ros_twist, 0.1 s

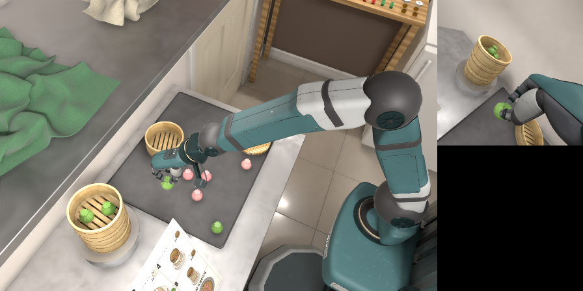R 605 181 206, 3 1 -100, 96 29 3, 3, tips 15 33 124, 16 59 126, 6 44 64. Base. Camera 300 545 1016, 24 -54 -81, -87 -49 7

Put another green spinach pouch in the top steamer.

twist: {linear: {x: 0.148, y: 0.135, z: 0.136}, angular: {x: -0.01, y: 0.02, z: 0.13}}
gripper: {position: 0.000}
thumb: {thumb_x: 0.000, thumb_y: 0.000, thumb_z: 0.000}
index: {index_x: 0.000, index_y: 0.000, index_z: 0.000}
middle: {middle_x: 0.000, middle_y: 0.000, middle_z: 0.000}
cmd_vel: {linear: {x: 0.000, y: 0.000}, angular: {z: 0.00}}
